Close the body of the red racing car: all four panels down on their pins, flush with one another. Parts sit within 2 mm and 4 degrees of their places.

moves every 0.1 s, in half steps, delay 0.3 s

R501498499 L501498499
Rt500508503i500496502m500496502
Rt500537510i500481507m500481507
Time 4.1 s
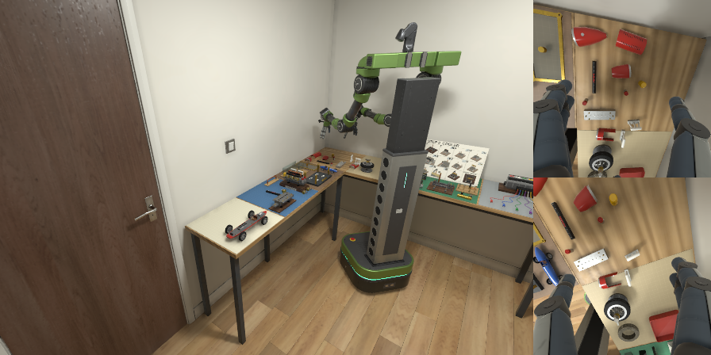C525 R684680856494599509581500559126t500425646i512574647m488574647e742629784 L632680870498599515559489580126t500575645i512426647m488426647e646633764

Rt500569507i500458510m500458510
Rt500592491i500446508m500446508
Rt500584475i500450502m500450502
Rt500555474i500468499m500468499
Rt500525483
hold
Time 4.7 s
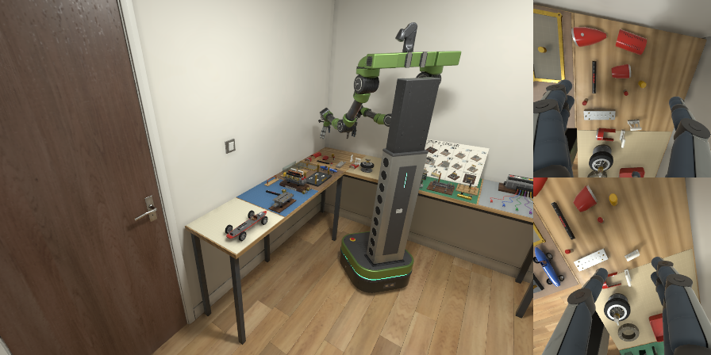C525 R684680856494599509581500559039t500485655i512541656m488541656e742629785 L632680870498599515559489580126t500575645i512426647m488426647e646633764

Rt500513492i500491499m500491499
Rt500487506
Rt500488505
Rt500491504
Rt500486505
Rt500482506
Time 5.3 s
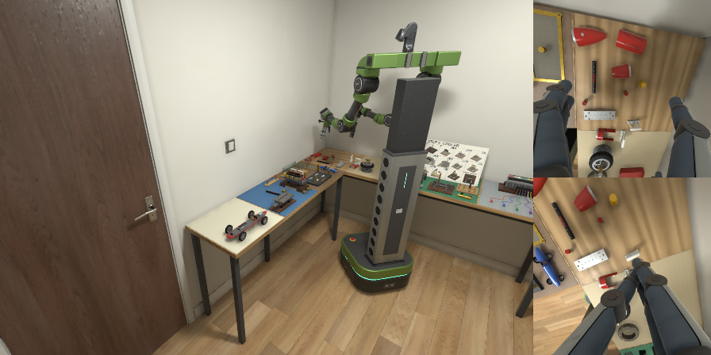C525 R684680856494599509581500559000t500516646i512521657m488521657e742629785 L632680870498599515559489580126t500575645i512426647m488426647e646633764

Rt500483505
Rt500482504
Rt500481503
Rt500479503
Rt500479502
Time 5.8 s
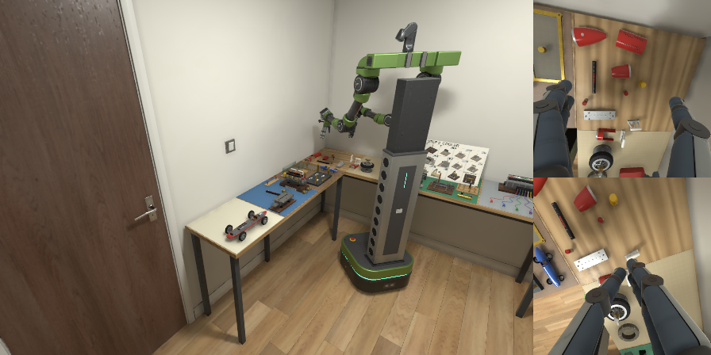C525 R684680856494599509581500559002t500495653i512515657m488515657e742629785 L632680870498599515559489580126t500575645i512426647m488426647e646633764

Rt500479500
Rt500483499
Rt500486498
Rt500482497
Rt500480496
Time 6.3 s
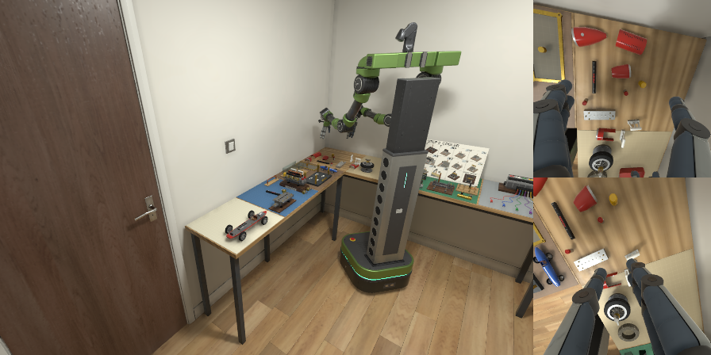C525 R684680856494599509581500559035t500463656i512515657m488515657e742629785 L632680870498599515559489580126t500575645i512426647m488426647e646633764

Rt500478495
R504498496t500480494
Rt500483493
Rt500488494
R503496497t500486493
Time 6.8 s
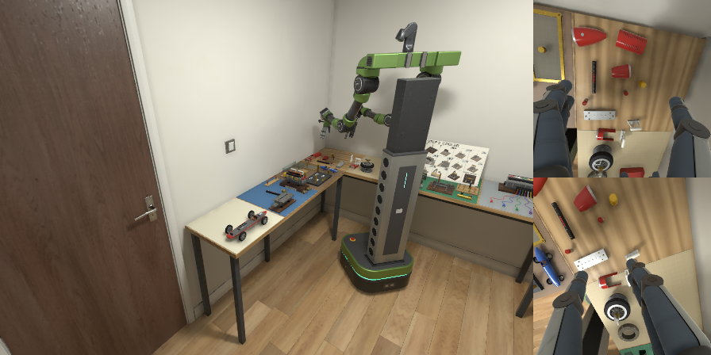C525 R684680856494599509581500559060t500438652i512515657m488515657e742629785 L632680870498599515559489580126t500575645i512426647m488426647e646633764

Rt500486492
hold
hold
R520498497507502504500 L492484489501500501500
R544500499514502506500 L480470480503500503500
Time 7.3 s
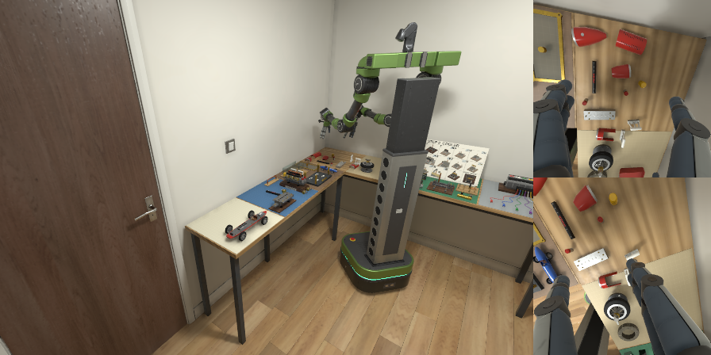C525 R684680856494599509581500559082t500416642i512515657m488515657e742629784 L632680870498599515559489580126t500575645i512426647m488426647e646633764

R574500501523504509500 L466454469506498503500
R596500501530506510500 L458442457507498504500
R616500501532508510500 L448430447508498506500
R631500503531510509500 L446422436508498509500
R640500506525512503500 L443418427507498510500
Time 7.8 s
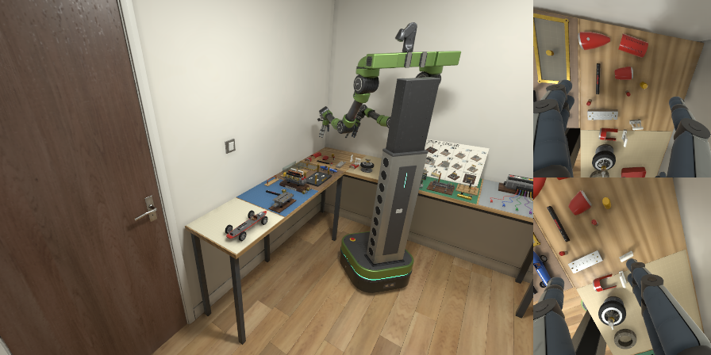C525 R691680856490598517582498558085t500412639i512515657m488515657e747633780 L628675867496598517559488580126t500575645i512426647m488426647e645634762

R643500509516514496500 L446418422507498510500
R638502510506514489500 L451422419506498511500
R633506510497514483500 L457428419506498511500
R617518508493512482500 L465436425504498510500
R599528507493510482500 L472446432503498509500
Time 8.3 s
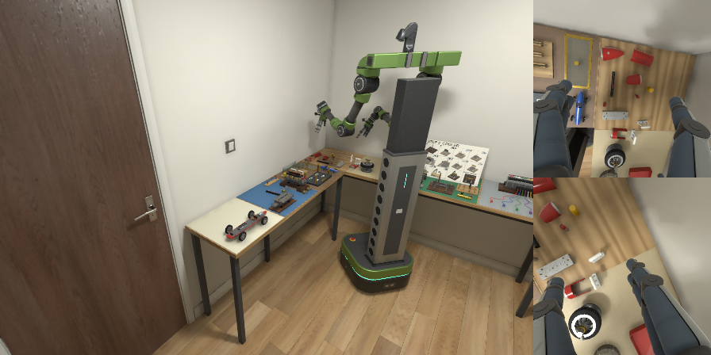C525 R719680858489593536586491550085t500412639i512515657m488515657e760642765 L616659853490597523559487580126t500575645i512426647m488426647e644638753

R572536505494508486500 L482458445501498507500
R548536503497506489500 L488468456501498507500
R525526500 L493480473501498504500
R510512499499502496500
hold
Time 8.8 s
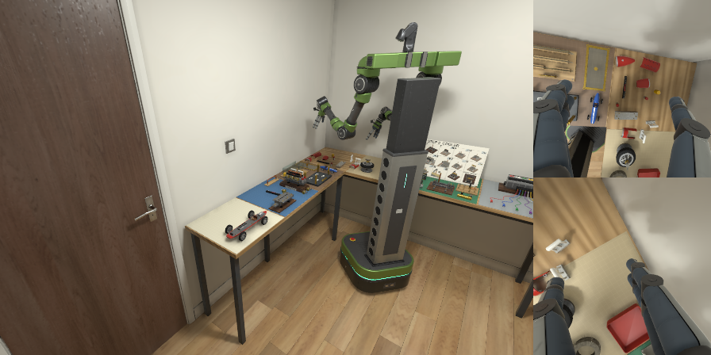C525 R742686860503595532588482543085t500412639i512515657m488515657e765642764 L609646838483595526558488580126t500575645i512426647m488426647e643641745

hold
hold
hold
hold
hold
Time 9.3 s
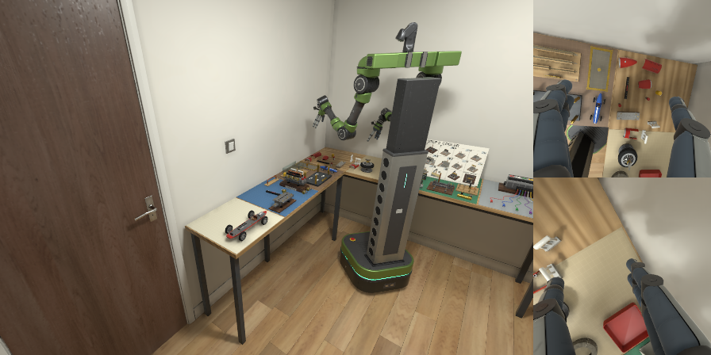C525 R743687860506595531588481543085t500412639i512515657m488515657e765642764 L608645837482595526558488581126t500575645i512426647m488426647e643641744

L503496497
hold
L501498496
L501498496
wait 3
B500501503
B502503511
B504506523
B505509535
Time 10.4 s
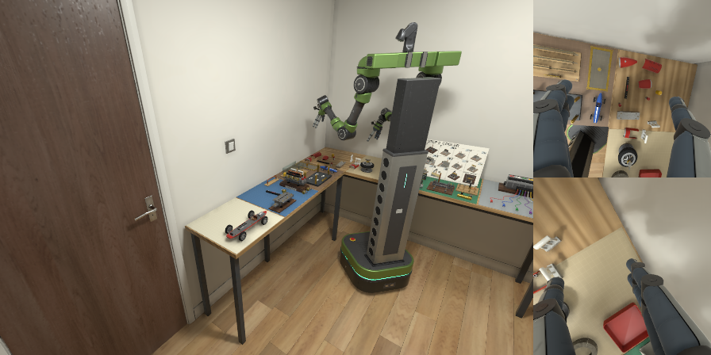C525 R743687860505595531588481543085t500412639i512515657m488515657e765642764 L609645837482595526558489581126t500575645i512426647m488426647e644641744

B506512547
B508515557
B509518565
B509519571
B510520577
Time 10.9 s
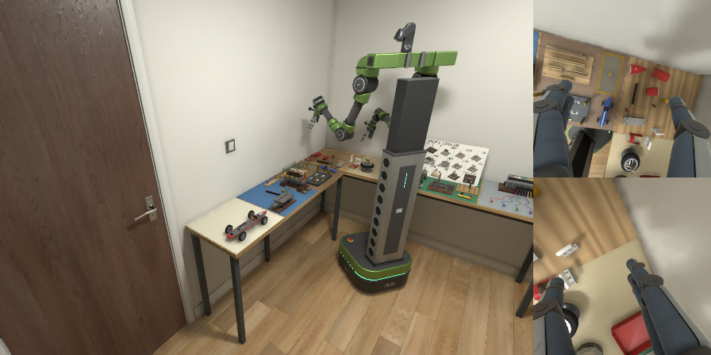C525 R725688863502595532584481551085t500412639i512515657m488515657e755642770 L593645827479595524550489586126t500575645i512426647m488426647e636641738

R501498496 B510521580
B511522580
B510521578
B510520576
B509518570
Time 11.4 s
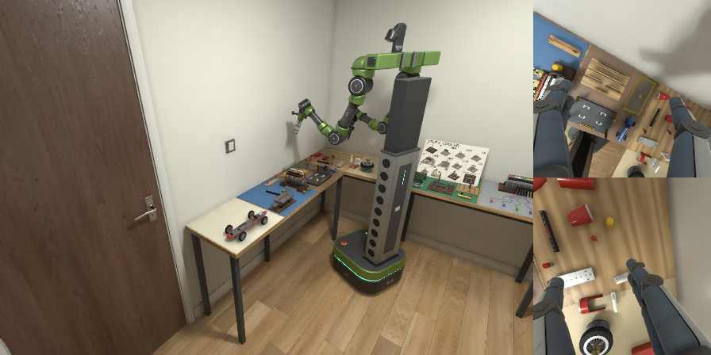C525 R673687862494595531568481571085t500412639i512515657m488515657e726642780 L555645793474595518526489596126t500575645i512426647m488426647e620641719

B508516563
B507514554
B506512544
B505509532
B503505520
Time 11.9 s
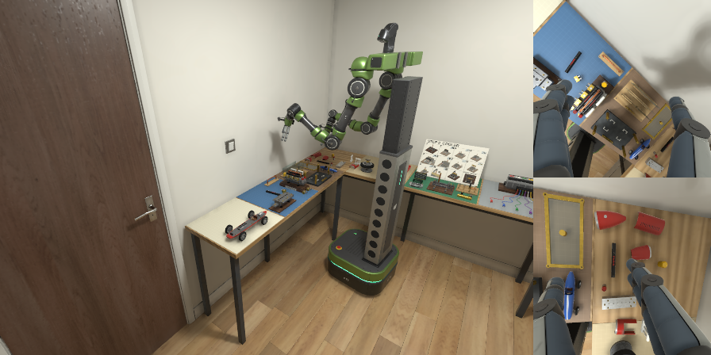C525 R618687845486595529545481587085t500412639i512515657m488515657e691643782 L525645746470595510498488599126t500575645i512426647m488426647e608641692

hold
hold
hold
hold
hold
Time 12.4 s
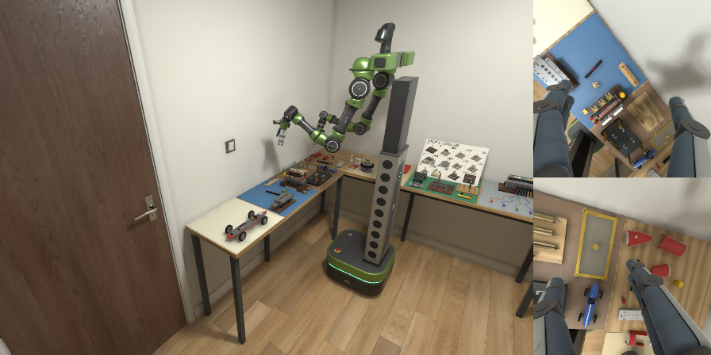C525 R603687837483595527537480591085t500412639i512515657m488515657e684642781 L518645730469595508489488599126t500575645i512426647m488426647e607641685

hold
R500500497 L500502497
R501508499e499508501 L501508499e499508501
R503522500e499524501 L504522499e499524501
R503540500e499540501 L506538500e499540501
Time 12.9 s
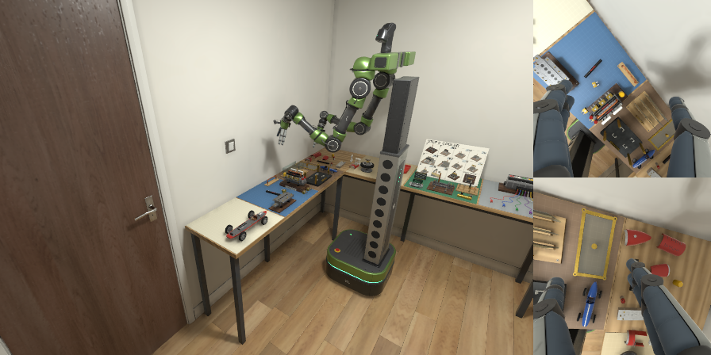C525 R604687838483595527537481591085t500412639i512515657m488515657e684642781 L519645731469595508490489599126t500575645i512426647m488426647e607641686

R503556500e499550501 L503556500e503552500
R503562500e499552501 L503562500e503554500
R501560499e499552501 L501560499e500554500
R501556499e499552501 L501554499e500554500
R501552499e499552501 L501550499e497552500
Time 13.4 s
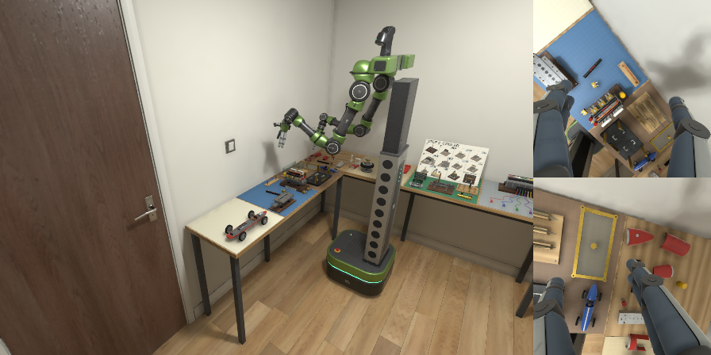C525 R604693838483595527538481591085t500412639i512515657m488515657e684648781 L519651731469595508490489599126t500575645i512426647m488426647e607647685

R504550499e499552501 L503550500e499552501
R503550500e499552501 L503550500e499552501
R503552500e499552501 L503552500e499552501
R501546499e497552503 L501546499e496552501
R501532499e497546503 L501532499e491544503
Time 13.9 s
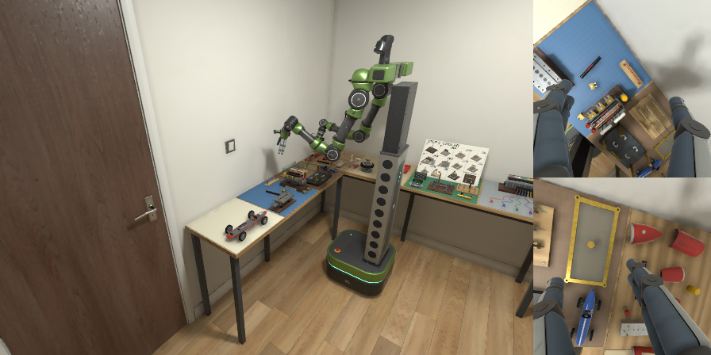C525 R604707838483595527537481591085t500412639i512515657m488515657e684661781 L519664731469595508490489599126t500575645i512426647m488426647e607661685

hold
hold
hold
hold
hold
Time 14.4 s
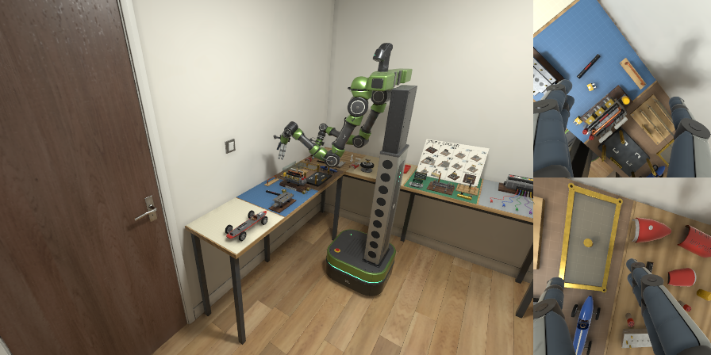C525 R604714838483595527538481591085t500412639i512515657m488515657e684669781 L519672731469595508490488599126t500575645i512426647m488426647e607668686

hold
R514500514503500503500
R528500529506502506500
R545500549507504510500
R557500561508504511500
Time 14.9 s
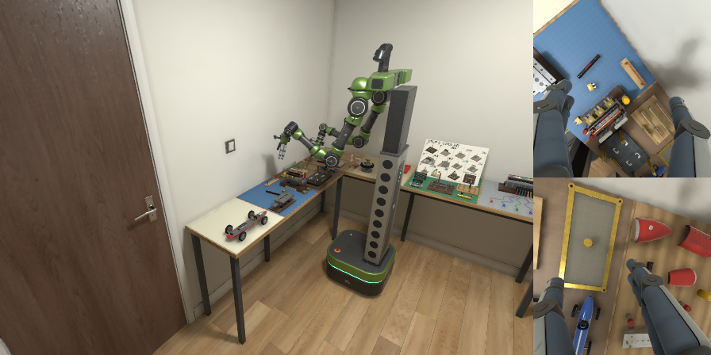C525 R604714838483595527537481591085t500412639i512515657m488515657e684669781 L519672731469595508490489599126t500575645i512426647m488426647e607668686

R570500577511506511500
R580500587514508509500
R584500594514510503500
R585500596514512497500
R582502596514512492500
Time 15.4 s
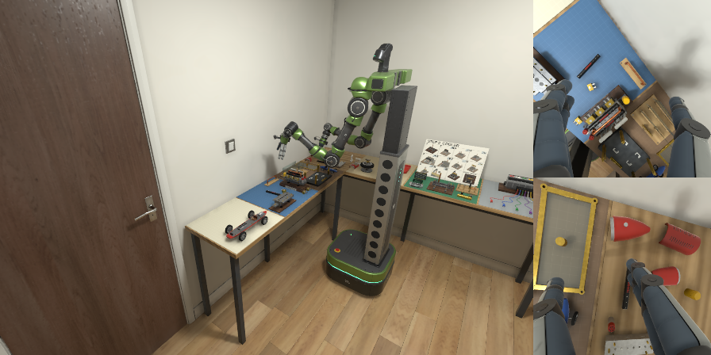C525 R614714850477592533541478588085t500412639i512515657m488515657e689670781 L519672731469595508490488599126t500575645i512426647m488426647e607668686

R578502591513512487500
R571506581513512487500
R560512567511510486500
R548518551511508489500
R532520536509506492500
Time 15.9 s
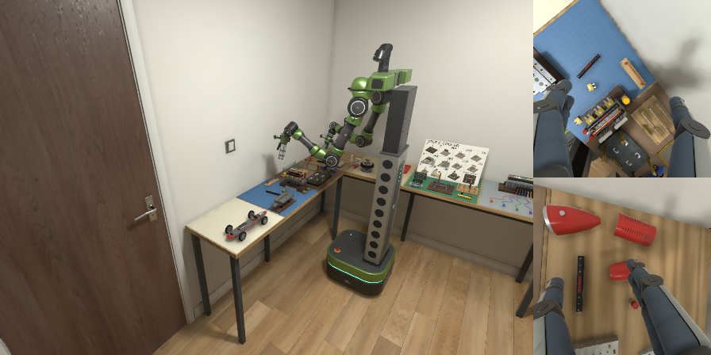C525 R632715870483589543547468582085t500412639i512515657m488515657e692670785 L519672731469595508490489599126t500575645i512426647m488426647e607668686

R520514520
hold
R504500501
hold
hold
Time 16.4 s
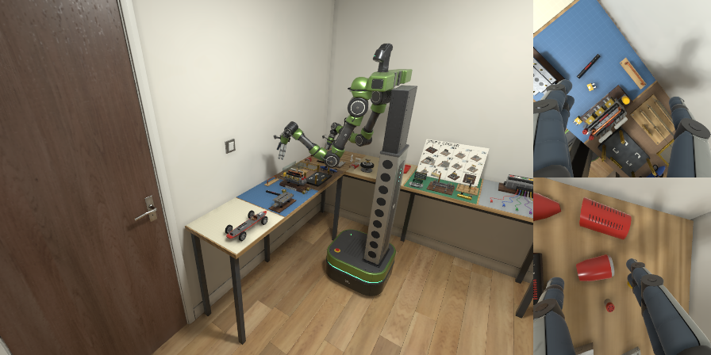C525 R640718880491587549549461578085t500412639i512515657m488515657e692669788 L519672731469595508490489599126t500575645i512426647m488426647e607668686

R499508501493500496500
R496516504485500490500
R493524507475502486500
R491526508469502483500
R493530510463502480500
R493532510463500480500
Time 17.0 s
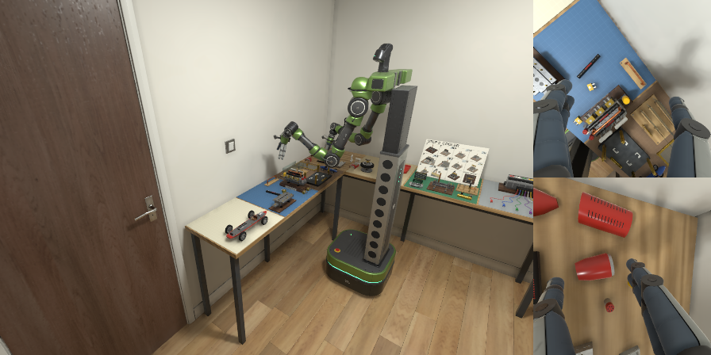C525 R640720880494589545548463580085t500412639i512515657m488515657e691668791 L519672731469595508490489599126t500575645i512426647m488426647e607668686

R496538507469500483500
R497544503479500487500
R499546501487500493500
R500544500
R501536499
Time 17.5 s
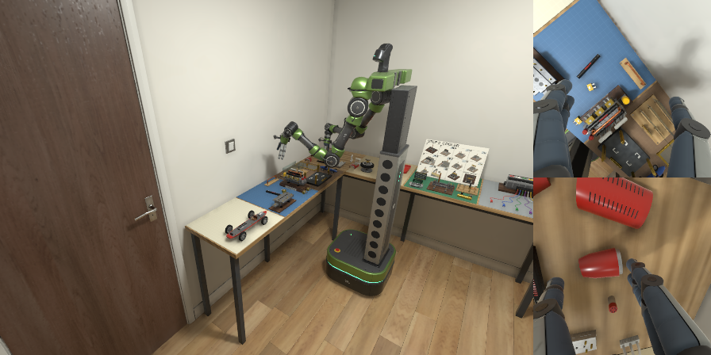C525 R638729882508597521544478587085t500412639i512515657m488515657e681657809 L519672731469595508490489599126t500575645i512426647m488426647e607668686

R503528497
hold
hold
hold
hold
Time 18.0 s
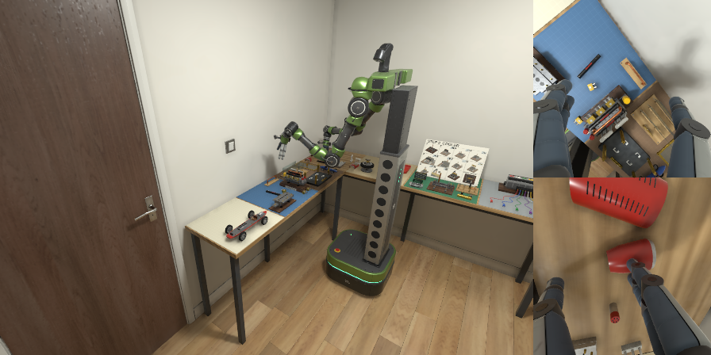C525 R638733882509598520544478587086t500412639i512515657m488515657e679655812 L519672730469595508490488599126t500575645i512426647m488426647e607668686

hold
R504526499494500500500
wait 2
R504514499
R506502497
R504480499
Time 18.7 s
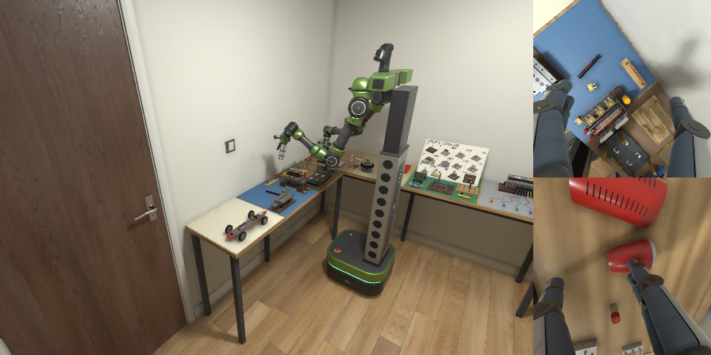C525 R638733882510597521544477587086t500412639i512515657m488515657e679655812 L519672731469595508490488599126t500575645i512426647m488426647e606668686

R506458500
R504434499
R504426496
R503432494
R503448497
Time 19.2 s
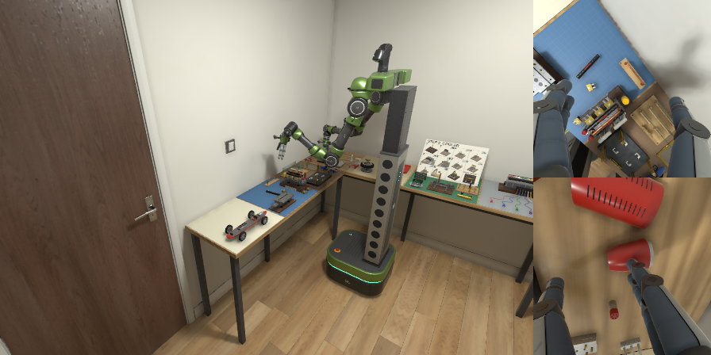C525 R638729883509598519544479587085t500412639i512515657m488515657e680656811 L519672732469595507490489599126t500575645i512426647m488426647e606668686

R501470499
R500486500
hold
hold
hold
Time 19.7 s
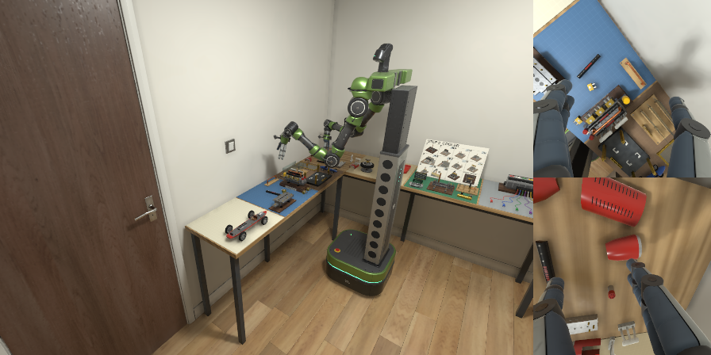C525 R638719882509598519544479587085t500412639i512515657m488515657e681657810 L519672731469595508490489599126t500575645i512426647m488426647e607668686

hold
hold
L501500499
hold
hold
R500482497504500504500
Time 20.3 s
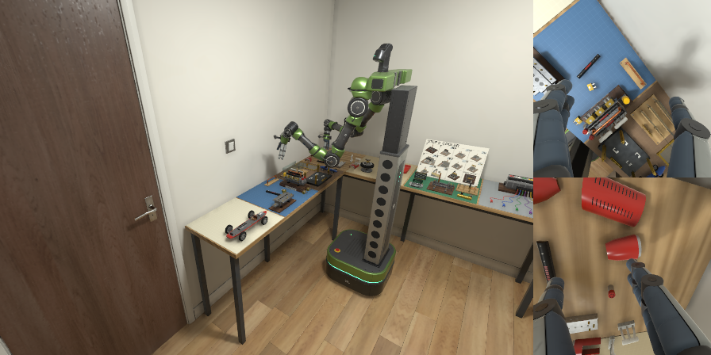C525 R638719882509598518544479587085t500412639i512515657m488515657e680657810 L519672731469595508490489599126t500575645i512426647m488426647e607668686

R499466499508498511500
R499448499513498519500
R500440500515498524500
R497432500518498527500
R497428500521496530500
R499430501519496528500
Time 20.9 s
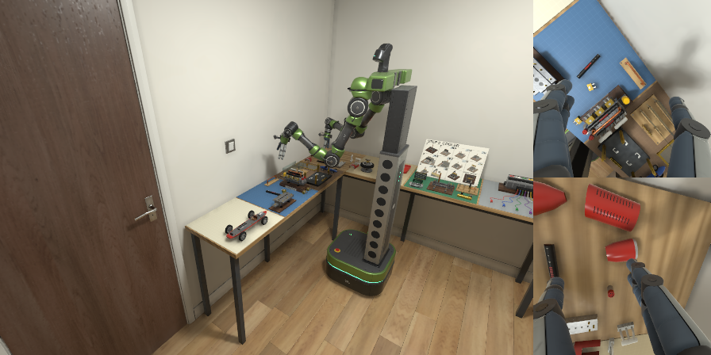C525 R638713882503597523545478587085t500412639i512515657m488515657e682659808 L519672731469595508490489599126t500575645i512426647m488426647e607668686

R499436501518496527500
R499446501514498520500
R499456499510498516500
R500470500507500510500
hold
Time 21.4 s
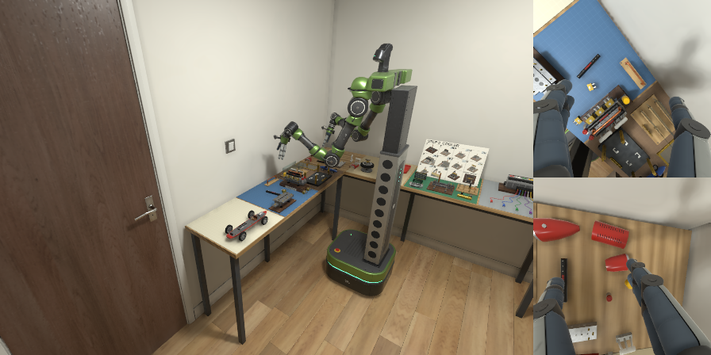C525 R636698883481591537548475584085t500412639i512515657m488515657e689664800 L519672731469595508490489599126t500575645i512426647m488426647e607668686

R501496499501500501500
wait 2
R501498499 B500496500
B500484500
B500471500
B500466500
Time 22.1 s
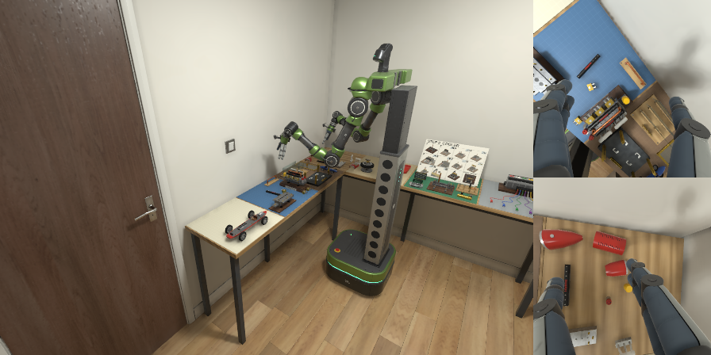C525 R636694883478589540549475584085t500412639i512515657m488515657e689665799 L519672731469595508490489599126t500575645i512426647m488426647e607668686

B500473500
hold
hold
hold
hold
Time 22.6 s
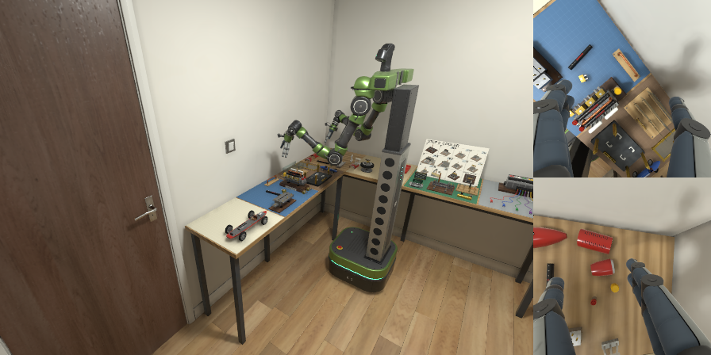C525 R645695894477589539549475584085t500412639i512515657m488515657e697664809 L528672742469595507490489599126t500575645i512426647m488426647e614668695

hold
hold
hold
hold
hold
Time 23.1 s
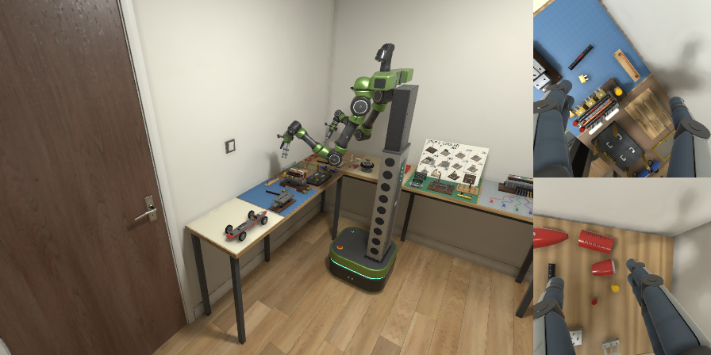C525 R643694892478589540548474584085t500412639i512515657m488515657e697665809 L526673740469595508489488599126t500575645i512426647m488426647e614668695

hold
hold
hold
hold
R503506500e499506501 L503504500e499506501
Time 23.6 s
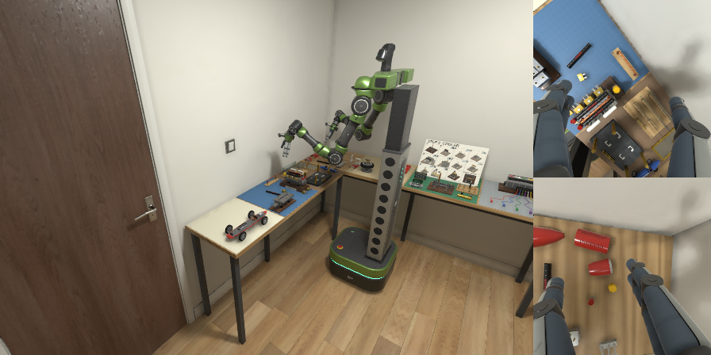C525 R644694893478589540549475584085t500412639i512515657m488515657e697665810 L527672741469595508490489599126t500575645i512426647m488426647e615668696

R503520500e499520501 L503518500e499520501
R501536499e499536501 L501536499e499536501
R500544497e499546501 L500546497e499546501
R500538497e499542501 L500540497e497542500
R501524499e499526501 L501524499e497526500
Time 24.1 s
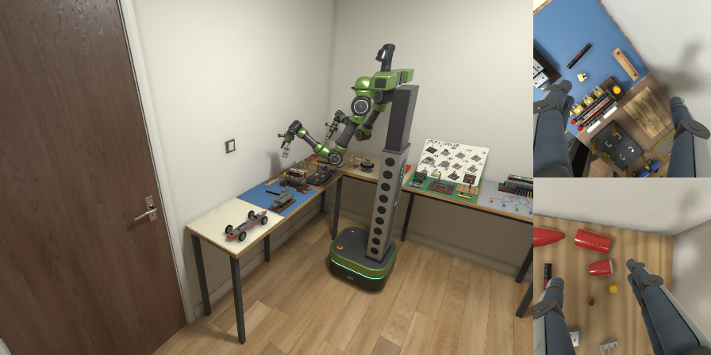C525 R644695893478589540549475584085t500412639i512515657m488515657e697666809 L527673741469595508490489599126t500575645i512426647m488426647e615669695

R501508499
hold
hold
hold
hold
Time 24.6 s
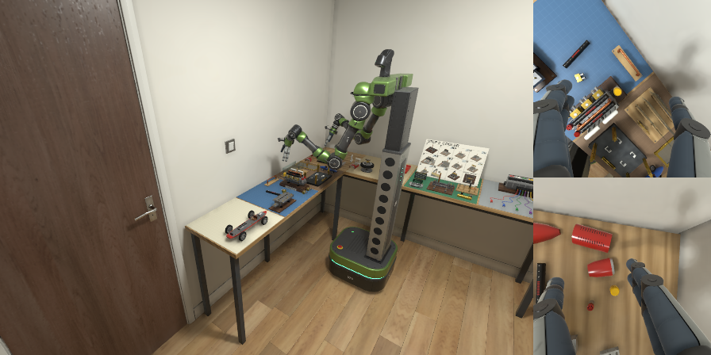C525 R644702893478589540549475584085t500412639i512515657m488515657e697673809 L527680741469595508490489599126t500575645i512426647m488426647e614677695

R499520499504502496500
R496540499509502492500
R494560497511504486500
R494568497514506483500
R494564497514506483500
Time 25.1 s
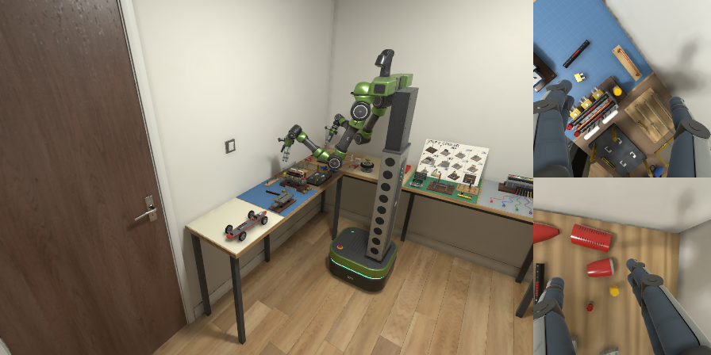C525 R644704893479589541549474583085t500412639i512515657m488515657e697673809 L527680741469595508490489599126t500575645i512426647m488426647e615676695

R496554499511504486500
R497532497
hold
R501502499
hold
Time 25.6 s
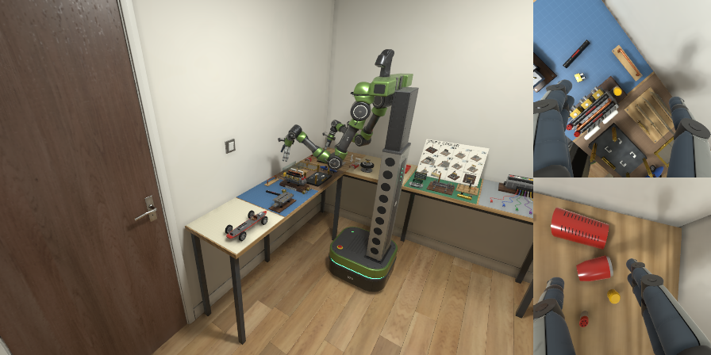C525 R643717893490587549548461579085t500412639i512515657m488515657e696675804 L527680741469595508490489599126t500575645i512426647m488426647e615677695

hold
R499508501493500496500
R496516504485500490500
R496524507475500486500
R494528508469500483500
R494530508466500480500
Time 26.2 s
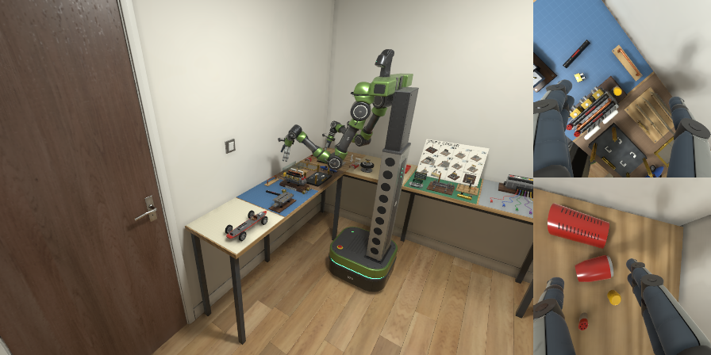C525 R642719893492588548547461579085t500412639i512515657m488515657e696675804 L527680741469595508490489599126t500575645i512426647m488426647e615677695

R494532508465500478500
R496538504470500481500
R497546503476500487500
R500548500
R500544500
